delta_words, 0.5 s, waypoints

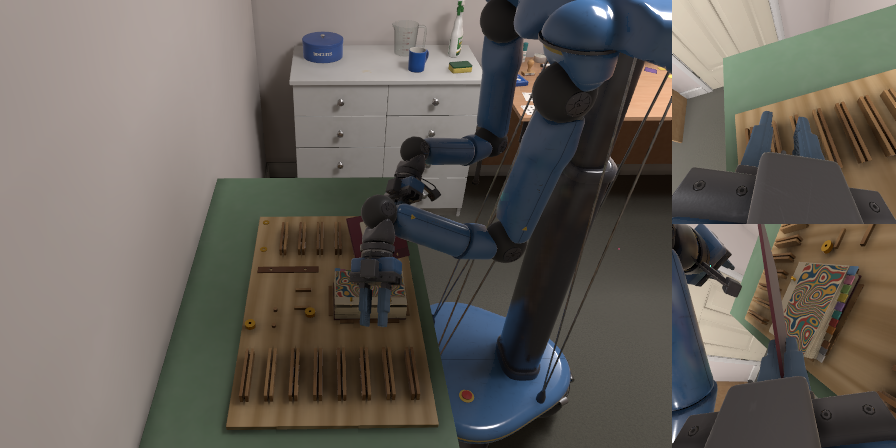R 146 815 1024, -27 46 -84, -57 63 53, 6. L 75 801 708, -7 59 -80, -90 31 31, 26. Base. Camera 973, 0 62 79, 100 0 0

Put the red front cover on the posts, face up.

R left 10 down 15 near 80 tipnear 20 cw 22 tipright 18 close 6 L left 56 up 16 near 74 tipaway 13 ccw 19 tipleft 15 B500500500
